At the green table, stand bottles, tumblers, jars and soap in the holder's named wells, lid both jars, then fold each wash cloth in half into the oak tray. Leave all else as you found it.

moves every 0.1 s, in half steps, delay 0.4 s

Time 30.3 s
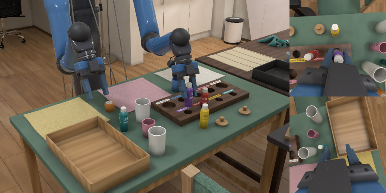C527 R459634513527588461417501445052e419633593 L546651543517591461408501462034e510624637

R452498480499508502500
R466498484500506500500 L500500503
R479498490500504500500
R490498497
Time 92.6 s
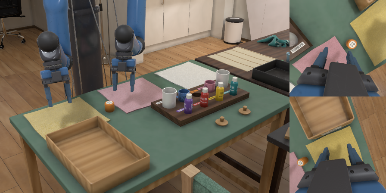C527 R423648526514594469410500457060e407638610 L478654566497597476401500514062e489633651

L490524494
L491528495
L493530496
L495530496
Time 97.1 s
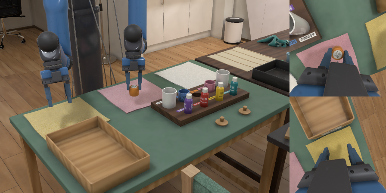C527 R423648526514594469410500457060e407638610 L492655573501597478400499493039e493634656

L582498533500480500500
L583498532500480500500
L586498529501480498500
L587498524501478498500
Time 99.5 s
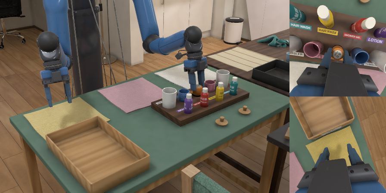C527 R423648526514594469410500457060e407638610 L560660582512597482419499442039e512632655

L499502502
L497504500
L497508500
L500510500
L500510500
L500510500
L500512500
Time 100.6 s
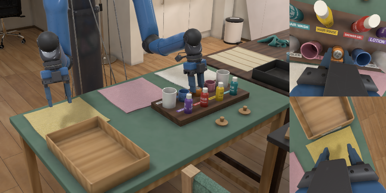C527 R423648526514594469410500457060e407638610 L559663582512597481419499442039e511633656

hold
hold
hold
L500500500500500500513
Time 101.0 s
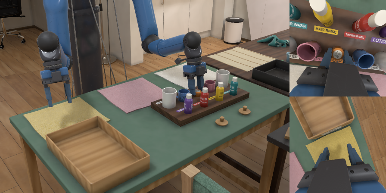C527 R423648526514594469410500457060e407638610 L559666582512598482419499442039e510633657

hold
hold
hold
hold
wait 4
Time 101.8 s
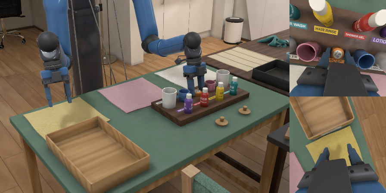C527 R423648526514594469410500457060e407638610 L559666582513597482419499442052e510633657

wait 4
L500492500
L499480502
L500466503
L500452503
L507442498498502499500
L518436492497504497500
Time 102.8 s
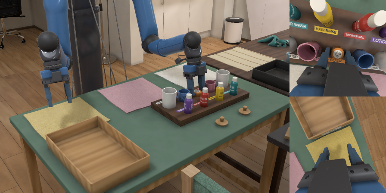C527 R423648526514594469410500457060e407638610 L559665582513597482419499442052e510633657

L535438480494506495500
L553446469490510494500
L564456462490510494500
L570468458491510492500
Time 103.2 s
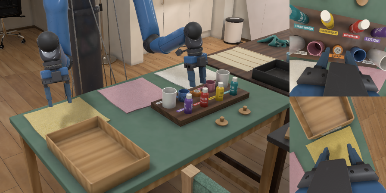C527 R423648526514594469410500457060e407638610 L560654582513597480418500443052e512632654

L572482453494508495500
L572492453497506497500
L573498452498506499500
L576502452500506500500
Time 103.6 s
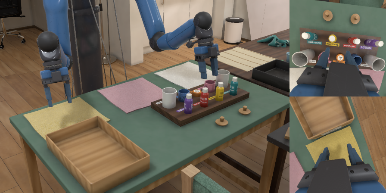C527 R423648526514594469410500457060e407638610 L571643576516595474415500448052e520627647

L573502452500506500500
L570504455498504499500
L558514463498504499500
L542526473
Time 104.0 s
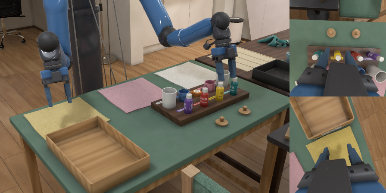C527 R423648526514594469410500457060e407638610 L589641564516594470412500453052e530618639

L526540482
L512552492
L503556497
L500554500
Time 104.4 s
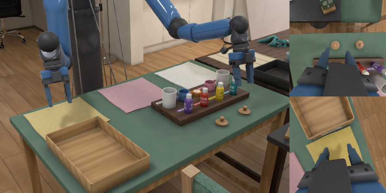C527 R423648526514594469410500457060e407638610 L603643555514594470410500457052e541606631

L499546502
L499536502
L498528499500502500500
L498520499
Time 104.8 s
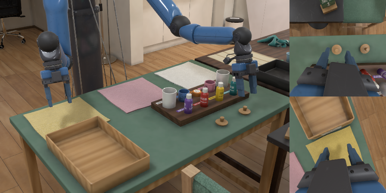C527 R423648526514594469410500457060e407638610 L606653553515594470410500457052e543603629

L500510500
hold
hold
hold
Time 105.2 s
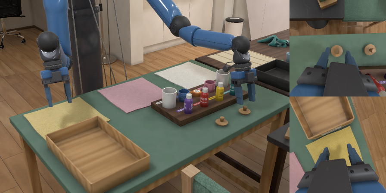C527 R423648526514594469410500457060e407638610 L605662553514594469410500457052e543603629

L499506502500500500494
L499514502
L500522500
L500522500
L499520502500500500494
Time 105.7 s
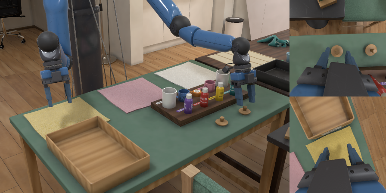C527 R423648526514594469410500457060e407638610 L605663553514594469410500457052e543603629

L499518502
L500510500498500499495
hold
hold
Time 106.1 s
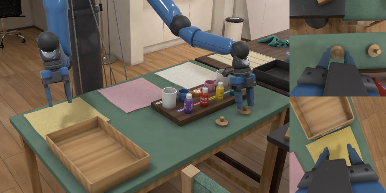C527 R423648526514594469410500457060e407638610 L605668553514594469410500457042e543603629

hold
L500498500500500500492
hold
L500498500500500500492
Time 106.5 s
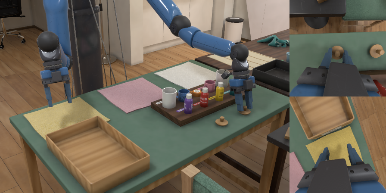C527 R423648526514594469410500457060e407638610 L605670553515594469410500457037e543603629

hold
L500500500500500500492
hold
L499500502500500500493
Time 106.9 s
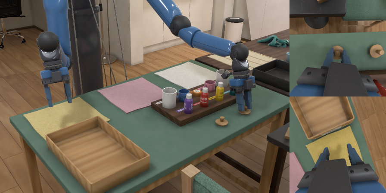C527 R423648526514594469410500457060e407638610 L605670553515594469410500457022e543603629

hold
hold
hold
L500492500
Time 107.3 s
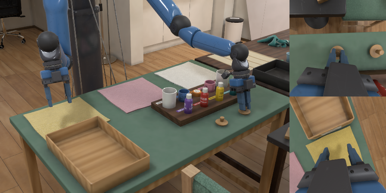C527 R423648526514594469410500457060e407638610 L605670553515594469410500457016e543603629

L500482500
L500466500
L500454500
L500448500
L500444500
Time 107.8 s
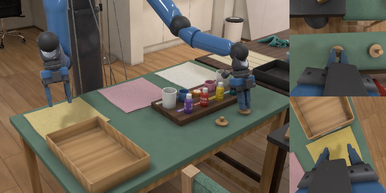C527 R423648526514594469410500457060e407638610 L605669553515594469410500457016e543603629

L500436503
L499428504
L493426508
L486434517502498501500
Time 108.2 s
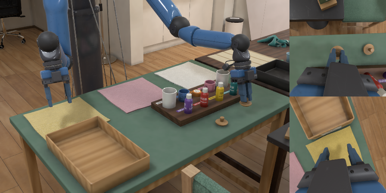C527 R423648526514594469410500457060e407638610 L605659553515594469410500457016e542604630

L473454535502496501500
L461476551500496500500
L454490563500496500500
L450498571502496501500
